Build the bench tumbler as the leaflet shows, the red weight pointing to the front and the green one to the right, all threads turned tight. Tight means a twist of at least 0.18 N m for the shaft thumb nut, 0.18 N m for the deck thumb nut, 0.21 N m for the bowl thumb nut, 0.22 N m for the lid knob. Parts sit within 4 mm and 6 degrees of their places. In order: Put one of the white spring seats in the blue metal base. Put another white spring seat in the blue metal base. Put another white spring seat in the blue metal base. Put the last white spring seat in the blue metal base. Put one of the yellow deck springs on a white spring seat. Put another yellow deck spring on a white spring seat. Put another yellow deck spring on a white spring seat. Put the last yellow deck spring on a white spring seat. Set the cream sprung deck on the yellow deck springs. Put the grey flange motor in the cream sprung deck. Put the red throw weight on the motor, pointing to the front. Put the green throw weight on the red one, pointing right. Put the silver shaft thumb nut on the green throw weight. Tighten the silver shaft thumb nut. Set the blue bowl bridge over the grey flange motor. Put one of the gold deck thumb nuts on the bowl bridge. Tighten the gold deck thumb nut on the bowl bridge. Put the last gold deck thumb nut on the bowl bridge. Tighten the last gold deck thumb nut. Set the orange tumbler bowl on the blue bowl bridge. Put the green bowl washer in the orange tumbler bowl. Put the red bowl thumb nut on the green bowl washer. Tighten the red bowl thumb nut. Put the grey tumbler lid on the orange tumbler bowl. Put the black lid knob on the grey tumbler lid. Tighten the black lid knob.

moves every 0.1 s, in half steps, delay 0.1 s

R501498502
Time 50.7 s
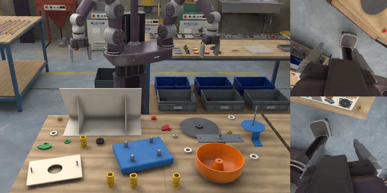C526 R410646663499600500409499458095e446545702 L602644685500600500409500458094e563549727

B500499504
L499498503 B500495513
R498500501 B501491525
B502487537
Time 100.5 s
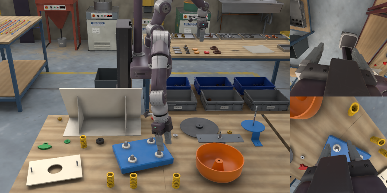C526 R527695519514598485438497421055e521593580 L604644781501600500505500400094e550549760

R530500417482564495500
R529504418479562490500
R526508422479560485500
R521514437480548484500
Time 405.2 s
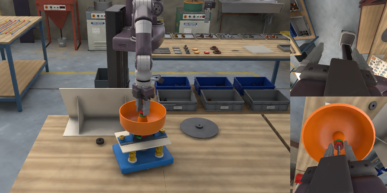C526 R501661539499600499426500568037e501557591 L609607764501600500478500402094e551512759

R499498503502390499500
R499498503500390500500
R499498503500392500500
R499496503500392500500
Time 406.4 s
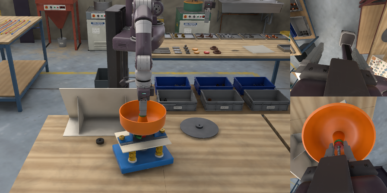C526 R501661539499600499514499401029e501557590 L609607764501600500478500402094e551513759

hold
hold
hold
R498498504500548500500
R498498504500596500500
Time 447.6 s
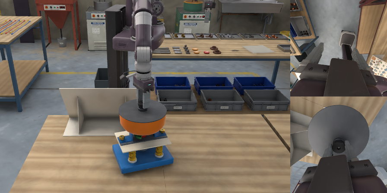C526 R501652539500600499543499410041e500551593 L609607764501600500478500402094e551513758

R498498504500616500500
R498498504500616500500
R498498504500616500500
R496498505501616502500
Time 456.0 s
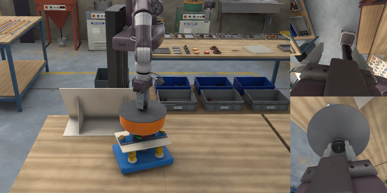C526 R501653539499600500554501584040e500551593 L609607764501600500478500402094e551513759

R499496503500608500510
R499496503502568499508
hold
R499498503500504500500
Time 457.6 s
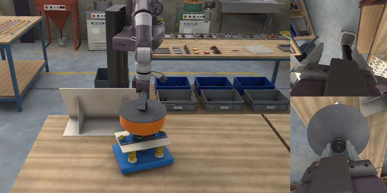C526 R501653539499600500502500600048e500552593 L609607764501600500478500402094e550513758

R499498503500390500500
R498498504500390500500
R498498504500392500500
R497498502502392499500
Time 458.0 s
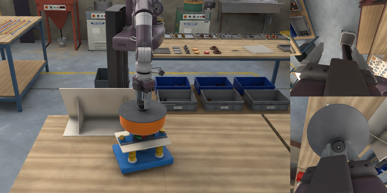C526 R501653539498600499427499568048e501551593 L609607764501600500478500402094e550513758

R498498501502390499500
R499498503500392500500
R499498503500392500500
R499496503500392500500
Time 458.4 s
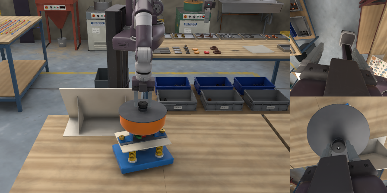C526 R501653539499600499400498491048e501551593 L609607764501600500478500402094e550513758

R499496503499392498500
R499498503499390498500
R499498503500390500500
R499498503500392500500
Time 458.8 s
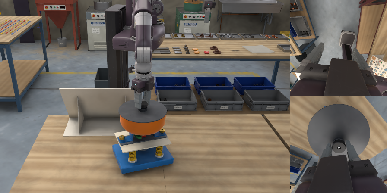C526 R501653539500600499441499420048e500551593 L609607764501600500478500402094e551513758

R499498503500392500500
R499498503500400500460
R499496503500438500460
R498496504500478500460
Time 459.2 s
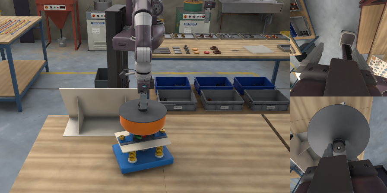C526 R501653539500600499512499401041e500552593 L609607764501600500478500402094e550513758

hold
hold
hold
R498496504498546501500
R498496504498590501500
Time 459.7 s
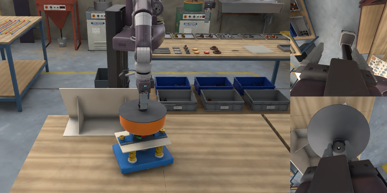C526 R501653539500600499517499401041e500551593 L609607764501600500478500402094e551513759

R498496504500604500500
R498496504500604500500
R498496504498604501500
R498496504498606501500
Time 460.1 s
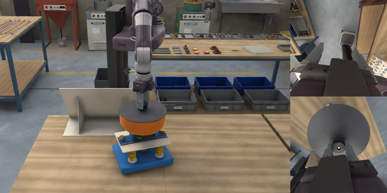C526 R501653539500600499446499416041e500551593 L609607764501600500478500402094e551513759

R498496504500606500500
R498496504500604500500
R498496504501604502500
R498496504501606502500
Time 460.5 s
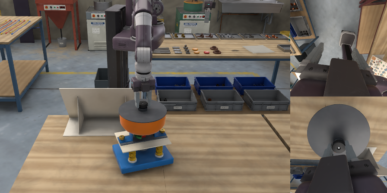C526 R501653539499600499402499482041e500551593 L609607764501600500478500402094e551513759

R498496504500606500500
R498496504501604502500e501494494 Le500502500
R498496504501604502500
R498496504501604502500
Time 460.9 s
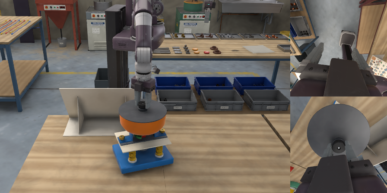C526 R501653539499600500419500559041e500551593 L609607764501600500478500402094e550513759

R499496506501604502500
R499496506501606502500
R498496504501608502500
R498498504500606500500
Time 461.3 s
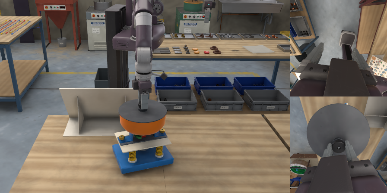C526 R501653539499600500486500599041e500551593 L609607764501600500478500402094e550513759

R498498504500608500500
R496498505500604500500
R499498506502568499500
R499498506502534499500
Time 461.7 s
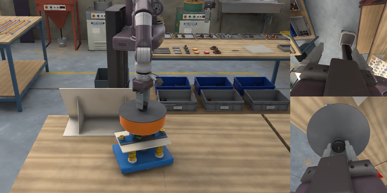C526 R501653539500600499560501580042e500551593 L609607764501600500478500402094e550513758

hold
hold
hold
R499498506501536502500
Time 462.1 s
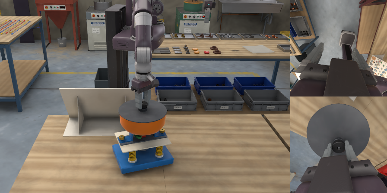C526 R501653539500600499570500571041e500551593 L609607764501600500478500402094e550513758

R499498506501566502500
R499496503502568499500
R499498503502556499500
R499498503500536500500
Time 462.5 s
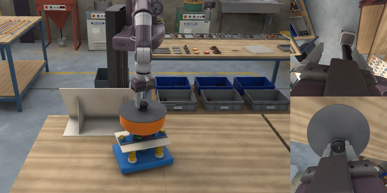C526 R501653540500600500590500543042e500551593 L609607764501600500478500402094e550513759

R499498503500520500500
hold
hold
hold
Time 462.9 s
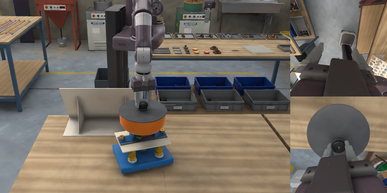C526 R501653539500600500596501527041e500551593 L609607764501600500478500402094e550513758

R500496504500504500513
hold
hold
hold
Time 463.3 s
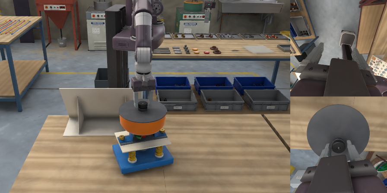C526 R501653539499600500597500526053e500551593 L609607764501600500478500402094e550513758

R498486504
R498462504
R498446515500500500540
R497440537500500500540
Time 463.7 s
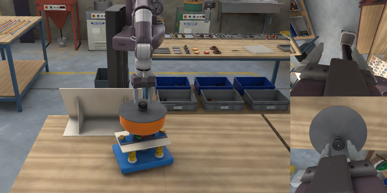C526 R501647540499600500597501526067e500548594 L609607764501600500478500402094e550513758

R498442560500500500512
R497450580
R496458590
R496466595
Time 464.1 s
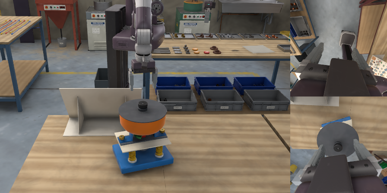C526 R501636554499600499597501526095e500534604 L609607764501600500478500402094e550513758

R496474595
R497482596
R497494585
R497506563
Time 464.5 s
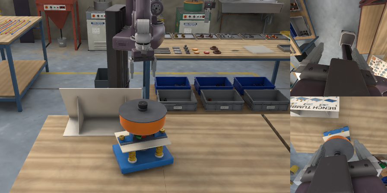C526 R500632574500600499597501526095e500522618 L609607764501600500478500402094e550513758

R498514542
R500516522
R499512510
R499506506
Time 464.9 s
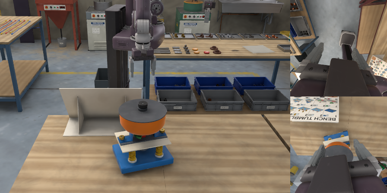C526 R500635582500600500597501526095e500521622 L609607764501600500478500402094e550513758

hold
hold
hold
hold
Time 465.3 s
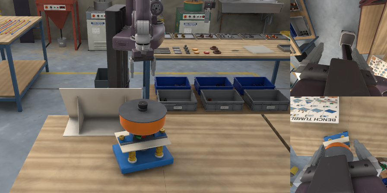C526 R500635582500600500597500526095e500521622 L609607764501600500478500402094e550513758

R500500500
hold
hold
R498498501
hold
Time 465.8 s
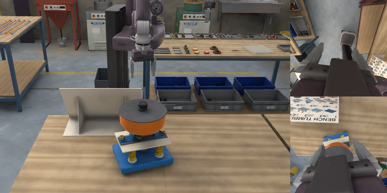C526 R500635582500600500597500526095e500521621 L609607764501600500478500402094e550513758

hold
hold
hold
hold
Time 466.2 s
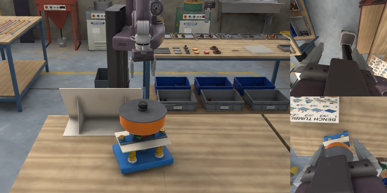C526 R500635582500600500597500526095e500521621 L609607764501600500478500402094e550513758

hold
hold
hold
hold
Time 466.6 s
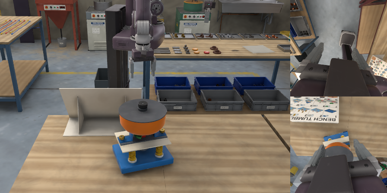C526 R500635582500600500597500526095e500521621 L609607764501600500478500402094e550513758

done
